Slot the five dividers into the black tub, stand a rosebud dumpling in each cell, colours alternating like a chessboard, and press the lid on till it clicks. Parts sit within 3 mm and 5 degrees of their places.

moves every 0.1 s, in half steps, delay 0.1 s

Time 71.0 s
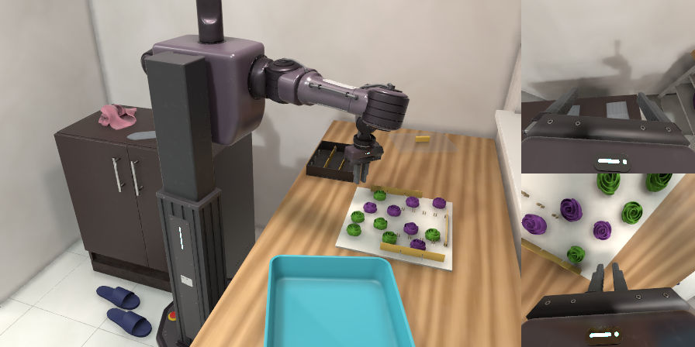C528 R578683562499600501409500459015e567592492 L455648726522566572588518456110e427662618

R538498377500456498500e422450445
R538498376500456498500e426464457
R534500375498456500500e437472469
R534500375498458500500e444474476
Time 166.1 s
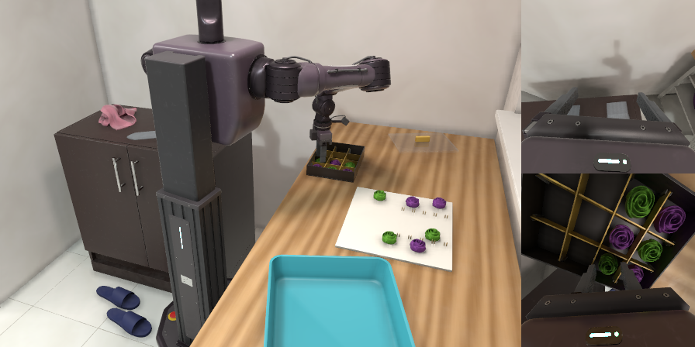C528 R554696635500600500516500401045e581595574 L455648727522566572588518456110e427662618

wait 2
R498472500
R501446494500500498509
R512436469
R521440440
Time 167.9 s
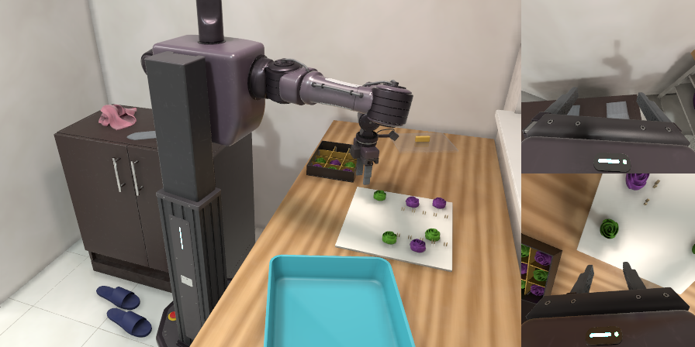C528 R582683566500600501516501401054e571592497 L455648727522566572588518456110e428662618

R543500386e438460445
R545498386e442470457
R545498388e446482464
R543500388e451490470
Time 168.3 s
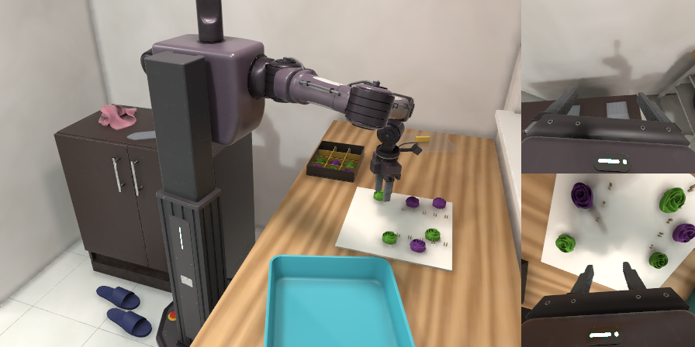C528 R591683544500600501516500401054e556586482 L455648727522566572588518456110e428662618

R543500386e462488480
R543500388e473488487
R538508394e487490494
R535518405e502496502
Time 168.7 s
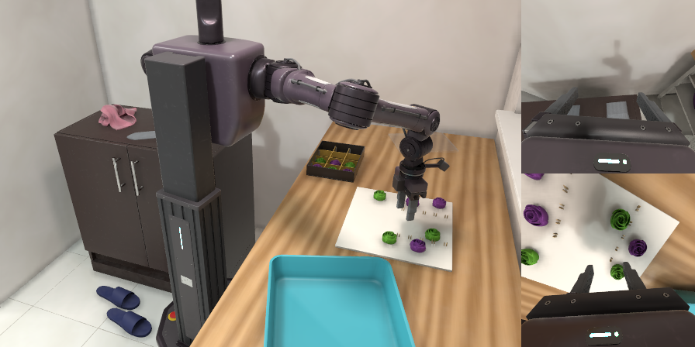C528 R601683519500600501516501401054e546583477 L455648727522566572588518456110e427663618

R523530438e508506503
R507538473
R501526494
R498506500498500500500
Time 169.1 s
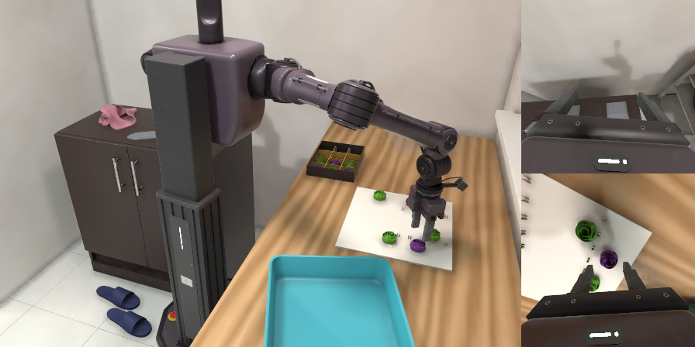C528 R608690501500600501516501401054e547584477 L455648727522566572588518456110e428662618

hold
hold
hold
hold
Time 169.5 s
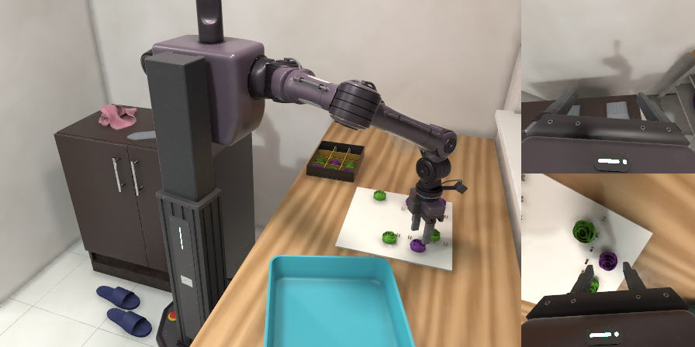C528 R608691501500600500516500401054e548584478 L455648727522566572588518456110e428662618

hold
hold
R496498502
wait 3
R496518500
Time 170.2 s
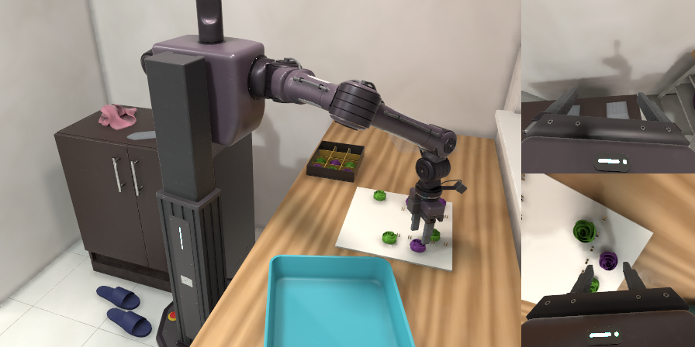C528 R608691501500600500516500401054e548584478 L455648727522566572588518456110e428662618

R496536500500500500497
R498538500
R500532502
R498518500
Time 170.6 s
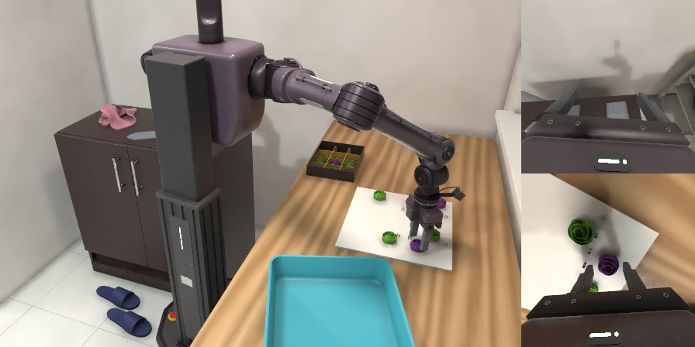C528 R607697501500600500516500401054e550585479 L455648727522566572588518456110e428662618

R498504500500500498497
hold
R496496500500500500497
R498498500
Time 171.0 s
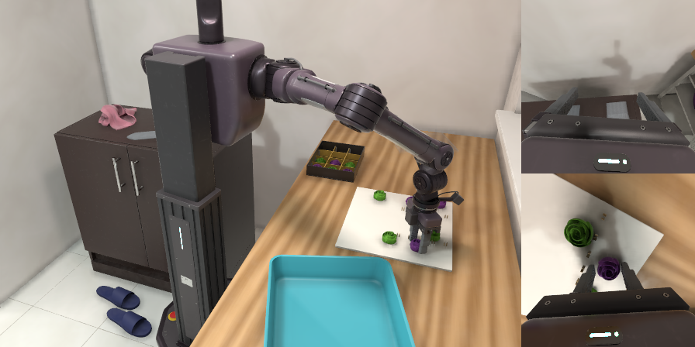C528 R607700502500600500516500401048e551586480 L455648727522566572588518456110e428662618

R498498500500500500497
R498498500
R498498500500500500497
hold
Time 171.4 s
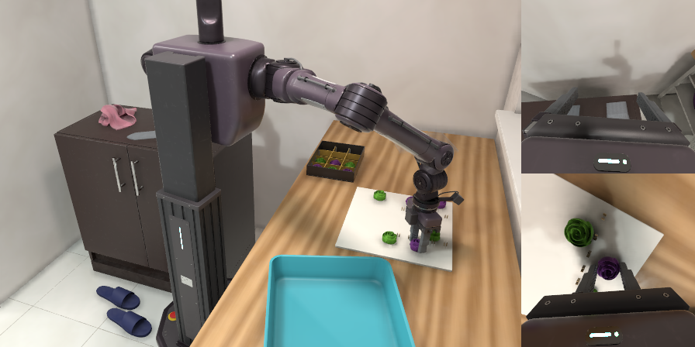C528 R607700502500600500516500401042e551586480 L455648727522566572588518456110e428662618

hold
R498498500500500498497
hold
hold
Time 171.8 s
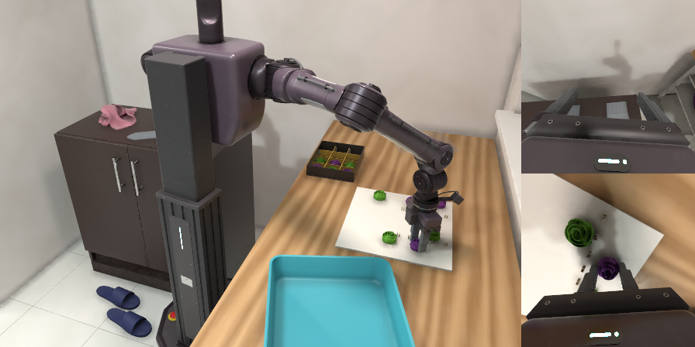C528 R607700502501600500516500401038e551586480 L455648727522566572588518456110e428662618

hold
R496498498500500500497
R496498498500500500496
R498498500500500500509
R498498500500500500497e500510500
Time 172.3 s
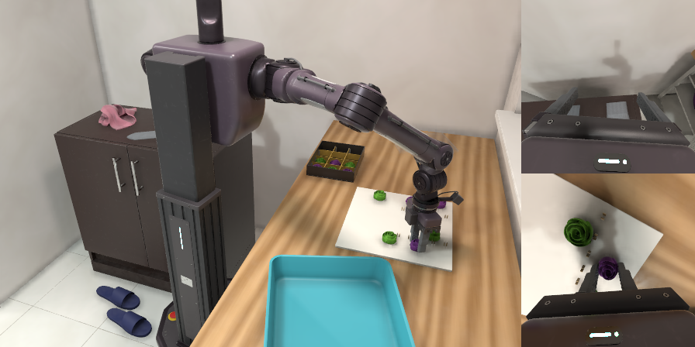C528 R607700501501600500516500401035e551586479 L455648727522566572588518456110e428662618

Re500508500
hold
R498498500500500500509
hold
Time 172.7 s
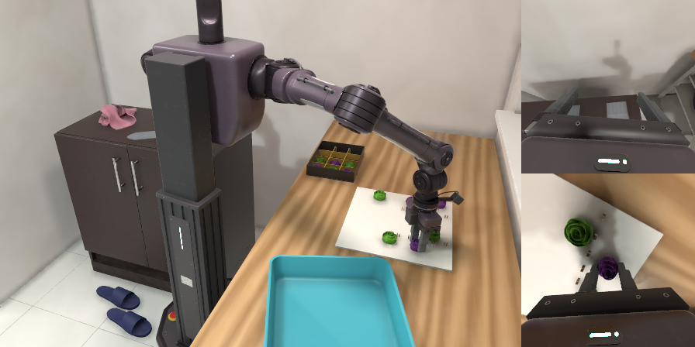C528 R607700502500600500516500401035e551587479 L455648727522566572588518456110e427662618

R498498500500500500497
R498498500500500500496
R498498500500500500509
hold
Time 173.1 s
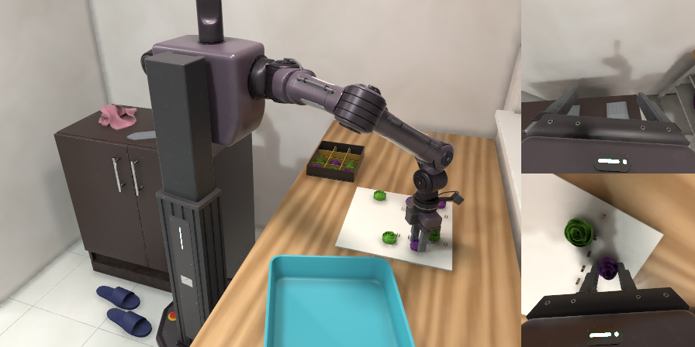C528 R607700502500600500516500401034e551587479 L455648727522566572588518456110e427662618

R496498500500500500497
hold
hold
R498498498500500498509
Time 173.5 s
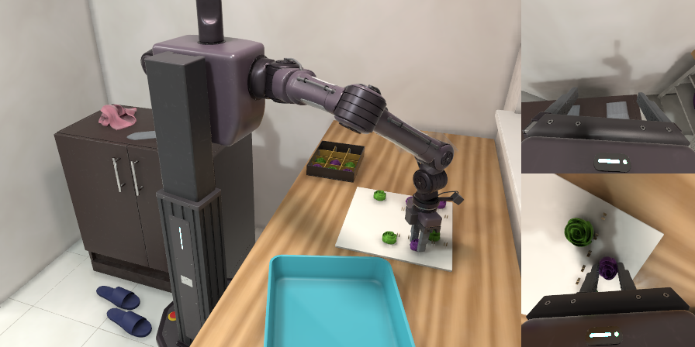C528 R607700502500600500516500401033e551587479 L455648727522566572588518456110e427662618

R498498498500500498509
R498500500500500500509
hold
hold
